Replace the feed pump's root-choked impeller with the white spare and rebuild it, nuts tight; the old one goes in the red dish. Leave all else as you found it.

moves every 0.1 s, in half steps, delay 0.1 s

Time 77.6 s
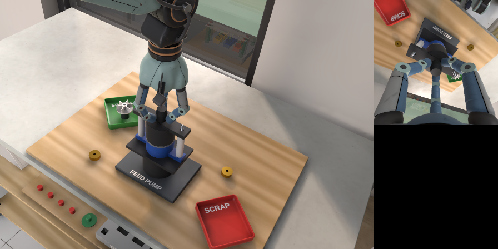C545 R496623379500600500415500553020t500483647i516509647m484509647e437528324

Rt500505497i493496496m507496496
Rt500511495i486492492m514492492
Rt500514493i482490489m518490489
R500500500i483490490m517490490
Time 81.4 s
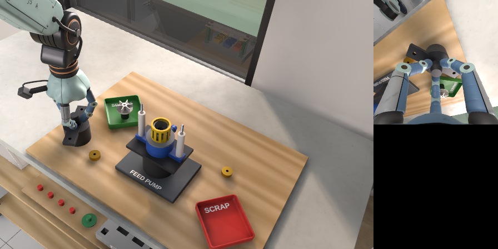C545 R443653399500600500504500600021t500482645i517510646m484509645e425532338

Rt500491501i506504501m493504501
Rt500492501
R500496500t500494502i502501501
R500480500
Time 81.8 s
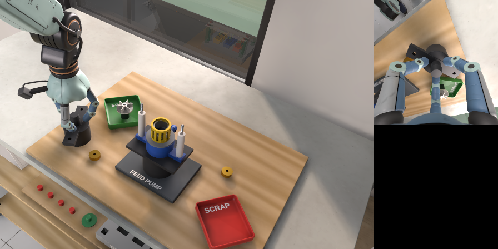C545 R443653399500600500504500600037t500473646i523514646m477513646e425532338

R501458498500498500500t500499500
R508432496500486500500t500502500
R519412492500474500500
R535412484500468500500
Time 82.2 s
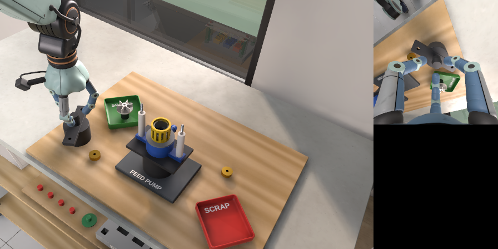C545 R444642399500600500496500600039t500472647i524513647m477514646e424527330

R551422478500466500500
R570438470498464499500
R586450462498464499500
R600460457498462499500
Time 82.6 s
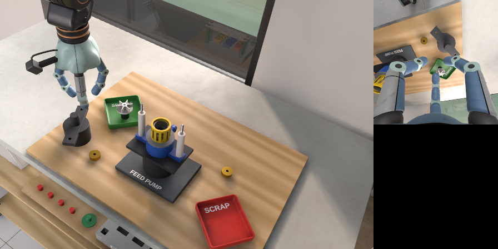C545 R460625392500600500467499594038t500473647i524513647m477514646e424523322

R606466455498458499500
R608470453498458499500
R609470452500458497500
R610472453500458497500
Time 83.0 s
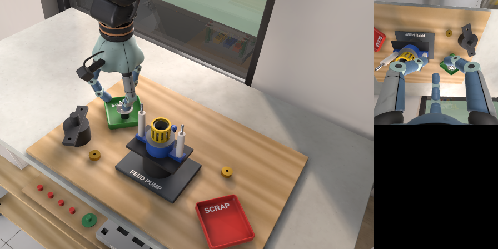C545 R483617382500600501439499580038t500473647i524513647m477514646e430524321

R608476453498458499500
R597494458498462499500
R580512467500468497500
R550524480500476497500
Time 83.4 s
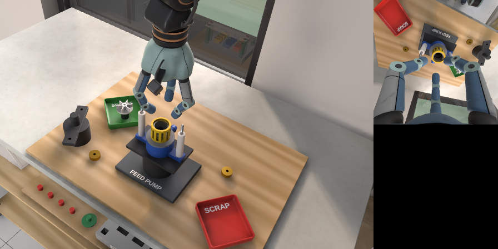C545 R504616373499600501420499559038t500473647i524513647m477514646e439527322

R523528490498484499500
R507520498498492499500
hold
hold
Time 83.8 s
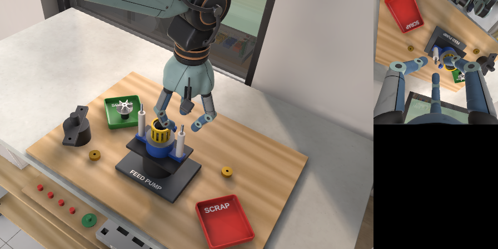C545 R507620372500600500415500553038t500473647i524513647m477514646e441529323

hold
R500520500
R500542500
R499562502
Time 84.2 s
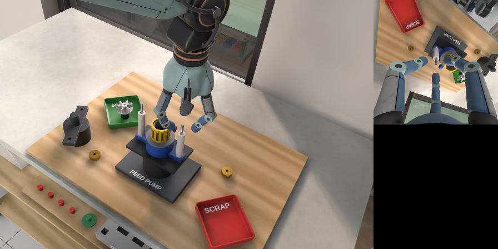C545 R507623372500600500415500553038t500473647i524513647m477514646e442530324

R499568502
R500556500
R500534500
R498516499
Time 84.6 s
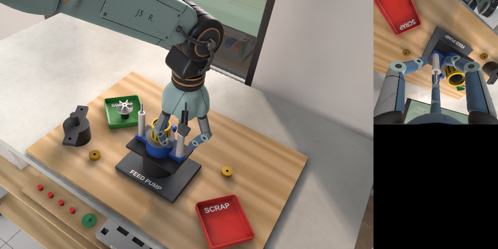C545 R507635372500600500415500553038t500473647i524513647m477514646e445532327

hold
hold
hold
Rt500513500i489494500m510494501
hold
